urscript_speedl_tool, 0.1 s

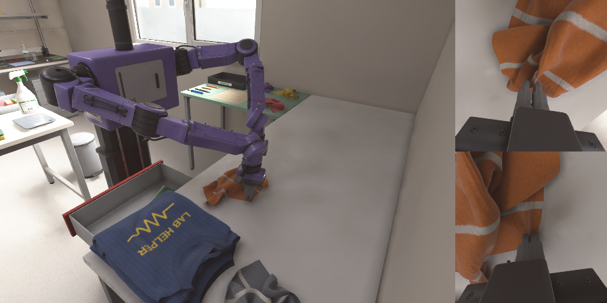R 84 622 732, 0 100 0, 94 0 -35, 3. L 113 592 888, 0 100 0, -96 0 28, 7. Base. Camera 1416, 0 50 86, 100 0 0

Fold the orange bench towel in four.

speedl(in_tool([0.000, 0.000, 0.000, 0.00, 0.00, 0.00]), a=5) # right
rq_move(254) # right
speedl(in_tool([-0.007, 0.091, -0.053, 0.00, 0.01, 0.10]), a=5) # left
rq_move(240) # left
set_base([0.000, 0.000, 0.00])
